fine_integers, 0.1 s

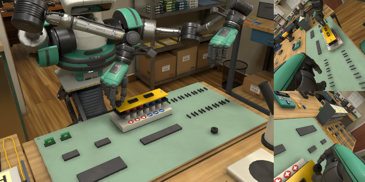R 479 -61 990, 0 0 -100, 42 -91 0, 18, tips 15 24 125, 15 70 126, 6 44 66, -10 42 58, -22 40 53. L 529 334 1064, 0 1 -100, -20 98 1, 11, tips 15 -29 124, 16 -65 126, 6 -43 74, -10 -40 66, -22 -39 60. Base. Camera 1207 -392 1475, -76 43 -49, 50 87 -3
47911,-6148,99041,-30658,-6740,43,1768,1513,2396,12457,1508,6950,12572,646,4378,6601,-995,4184,5846,-2175,4039,5288,52855,33431,106357,-3160,31238,89,1065,1470,-2865,12435,1562,-6545,12555,622,-4316,7412,-989,-4043,6565,-2160,-3855,5988,0,0,0

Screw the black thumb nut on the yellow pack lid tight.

47936,-6142,99103,-28303,-13590,56,1965,1534,2295,12452,1508,7014,12571,646,4378,7201,-995,4184,6245,-2174,4039,5688,52879,33393,106346,-3162,31236,107,1091,1485,-2878,12440,1542,-6451,12551,613,-4325,7432,-996,-4047,6552,-2114,-3893,5945,3,11,3
